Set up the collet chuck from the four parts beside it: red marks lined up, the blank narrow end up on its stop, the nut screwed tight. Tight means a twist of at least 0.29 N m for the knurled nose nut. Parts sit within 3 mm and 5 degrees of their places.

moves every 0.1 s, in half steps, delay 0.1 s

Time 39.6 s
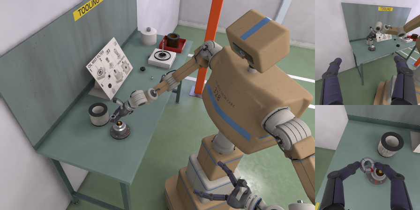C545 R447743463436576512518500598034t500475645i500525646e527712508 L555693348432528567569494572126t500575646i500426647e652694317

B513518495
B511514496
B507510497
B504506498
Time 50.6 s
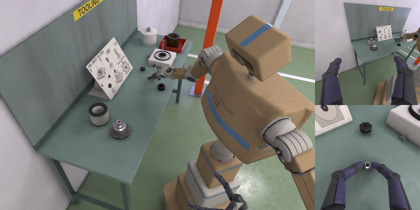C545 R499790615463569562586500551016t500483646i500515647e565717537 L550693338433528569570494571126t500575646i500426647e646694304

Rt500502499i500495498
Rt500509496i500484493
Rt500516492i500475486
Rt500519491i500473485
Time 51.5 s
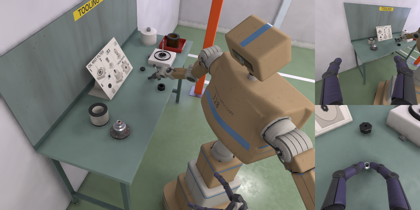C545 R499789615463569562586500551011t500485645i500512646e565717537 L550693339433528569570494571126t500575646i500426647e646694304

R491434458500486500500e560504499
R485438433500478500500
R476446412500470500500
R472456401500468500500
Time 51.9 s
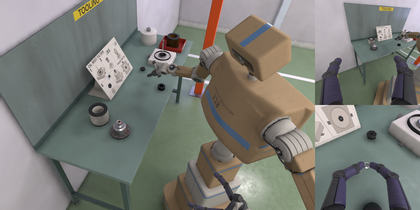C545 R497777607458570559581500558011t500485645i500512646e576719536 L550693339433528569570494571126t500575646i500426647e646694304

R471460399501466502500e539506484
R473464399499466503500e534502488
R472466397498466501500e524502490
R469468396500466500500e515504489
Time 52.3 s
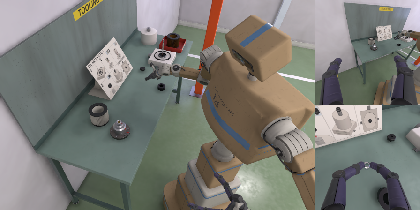C545 R491769586446569548566500575011t500485645i500512646e585720533 L550693338433528569570494571126t500575646i500426647e646693304

R469470396500464500500e510504492
R469476396498464501500e501504493
R469480394498464501500e496504495
R468482392498464501500e490504496
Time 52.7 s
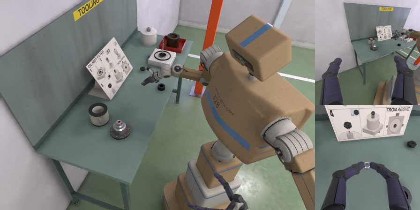C545 R484763565436569534546499589011t500485645i500512646e587721531 L550693338433528569570494571126t500575646i500426647e646694304

R468484392498464501500e483504496
R468488392498464501500e479504496
R469490394498464501500
R469492396498464501500
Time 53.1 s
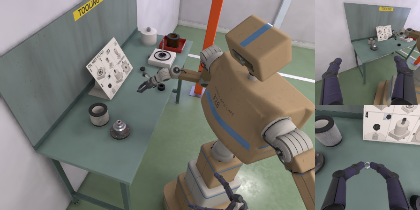C545 R477760542430569517523499597011t500485645i500512646e584722530 L550693338433528569570494571126t500575646i500426647e646693304

R469494394500464500500
R469496396500464500500
R469498394499464498500
R469498396497464499500
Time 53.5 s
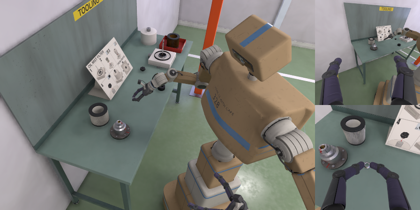C545 R470759519428569499498499600011t500485645i500512646e577724528 L550693338433528569570494571126t500575646i500426647e646693304

R469500394498464501500e443502489
R468500398498466501500
R472500408498470501500
R477500423498474501500
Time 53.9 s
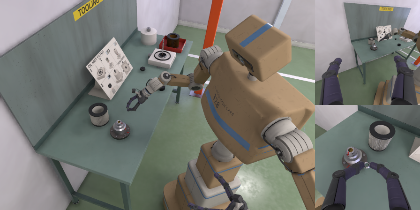C545 R463759497430569481474499596011t500485645i500512646e566725525 L550693338433528569570494571126t500575646i500426647e646694304

R485500443500480500500
R491498469500488500500
R497496488
hold
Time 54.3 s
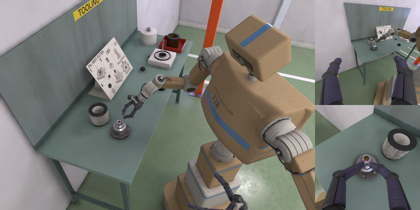C545 R460760484434570472460499592011t500485645i500512646e559725521 L550693338433528569570494571126t500575646i500426647e646694304

hold
R501498502
R493500499
R480506493
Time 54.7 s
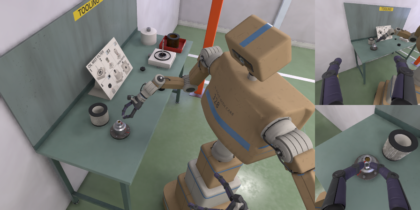C545 R459760483434569471459500591011t500485645i500512646e558725521 L550693338433528569570494571126t500575646i500426647e646694304

R469510489
R466514486
R472516490
R485516495
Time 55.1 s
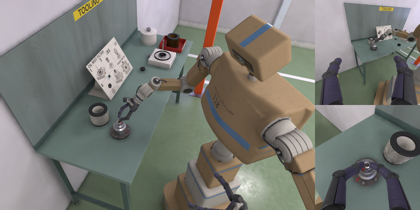C545 R452763481434569471459500591011t500485645i500512646e554724518 L550693338433528568570494571126t500575646i500426647e646694304

R498514501
R503514501
R503512503
hold
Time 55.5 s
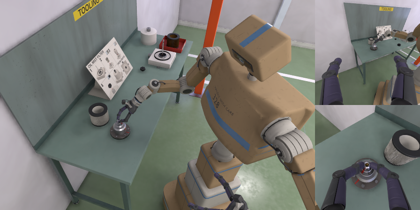C545 R452766480434569471459500591011t500485645i500512646e553725517 L550693338433528569570494571126t500575646i500426647e646694304

hold
hold
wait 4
R501496502t500510497i500487495
Rt500499500i500499500
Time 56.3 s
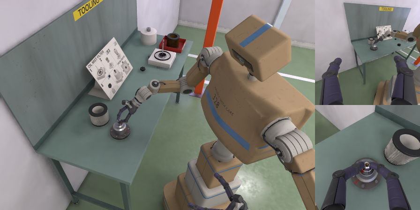C545 R452767481434569471459500591011t500485645i500512646e553725517 L550693338433528569570494571126t500575646i500426647e646694304

R502494504t500498500i500502500
R502490504t500496500i500504500
R503474503t500490500i500512500
R505458507500502500500t500475500i500526500
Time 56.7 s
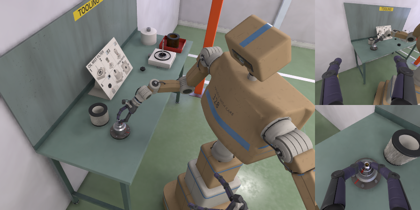C545 R452765481434569471460500591017t500481645i500515646e553725517 L550693338433528569570494571126t500575646i500426647e646694304

R520456526499510498500t500476500i500527500
R539462551499522498500i500520500e535502522
R556478572499530498500t500494500
R563490584500536500500
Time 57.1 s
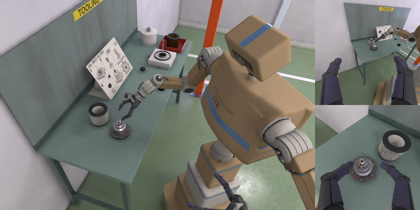C545 R457757488432570478469500595068t500457646i500541647e556725520 L550693338433528569570494571126t500575646i500426647e646694304

R568498591500540500500i500501500
R568500589499540498500
R568502591501538497500
R566502590502538499500
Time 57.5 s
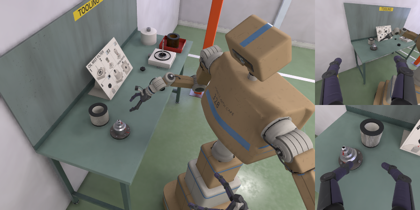C545 R470757506429570496496501600070t500456646i500543647e573726523 L550693338433528569570494571126t500575646i500426647e646694304

R569506593502540499500e578488506
R566508590500540500500e572486502
R566514591500540500500e568486496
R567518593501540497500
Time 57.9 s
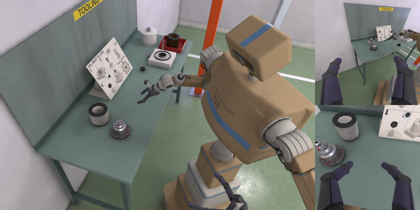C545 R484759524431571515523501597070t500456646i500543647e589724524 L550693338433528569570494571126t500575646i500426647e646694304

R566522591501540497500
R566524591502540499500
R563528589500538500500
R564532590500538500500e530492488
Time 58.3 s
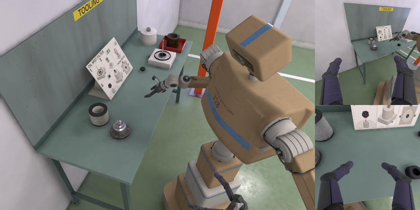C545 R498764543439572533548501588070t500456646i500543647e600721521 L550693338433528569570494571126t500575646i500426647e646694304

R564536590502538499500e521494489
R562536587502536499500e515496489
R562540587499538498500e508500488
R562540585499536498500e501502491
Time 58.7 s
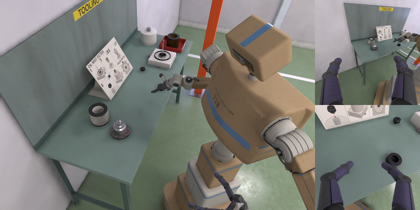C545 R511771561450572548569500572070t500456646i500543647e605720519 L550693338433528569570494571126t500575646i500426647e646693304

R554538577499534498500e496504495
R551536570500530500500e493506499
R538526554502524499500e491506499
R526518537502516499500
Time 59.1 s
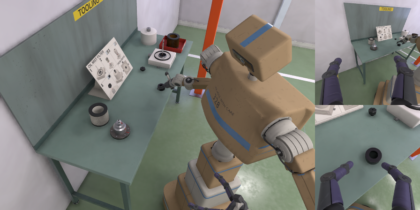C545 R522779576462572557584501555070t500456646i500543647e605720518 L550693338433528569570494571126t500575646i500426647e646694304

R512508519500508500500
hold
hold
R500498500
hold
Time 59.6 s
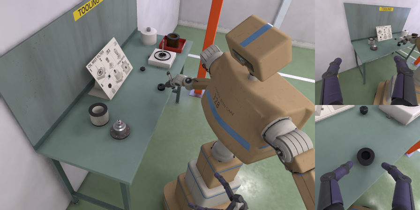C545 R525781580465572560587500550070t500456646i500543647e604721518 L550693338433528569570494571126t500575646i500426647e646694304

hold
hold
R498500501
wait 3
R492508512
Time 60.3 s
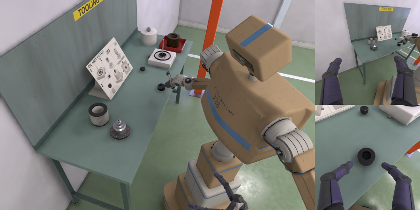C545 R524781580465572560586500550070t500456646i500543647e604721518 L550693338433528569570494571126t500575646i500426647e646694304

R481520523
R475528528
R477530529
R485528526
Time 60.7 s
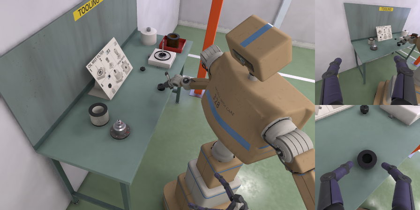C545 R521785583465572560586500550070t500456646i500543647e599723519 L550693338433528569570494571126t500575646i500426647e646694304

R489522520
R494512511
hold
R503498501
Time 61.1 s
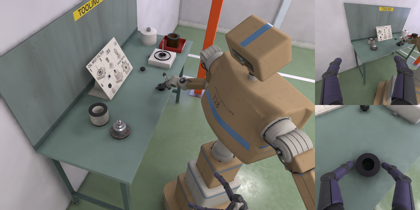C545 R518790587465572560586500550070t500456646i500543647e594724521 L550693338433528569570494571126t500575646i500426647e646694304

hold
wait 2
Rt500505500i500495500
hold
Rt500505500i500495500
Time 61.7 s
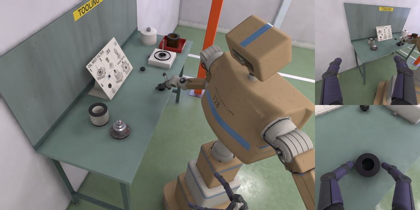C545 R518790587465572560586500550069t500457646i500543647e594724521 L550693338433528569570494571126t500575646i500426647e646694304

Rt500505500i500495500
Rt500505500i500495500
Rt500505500i500495500
Rt500501500i500499500
Rt500513497i500481496
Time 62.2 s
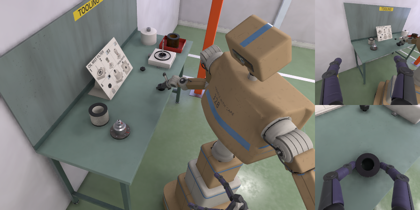C545 R518790587465572560586500550053t500466646i500535646e594724521 L550693338433528569570494571126t500575646i500426647e646694304

Rt500526492i500462487
Rt500536486i500449476
R500488500
R500468500t500536486i500449476
R495446489500496500500e520490507
R486430467500490500500e526488506
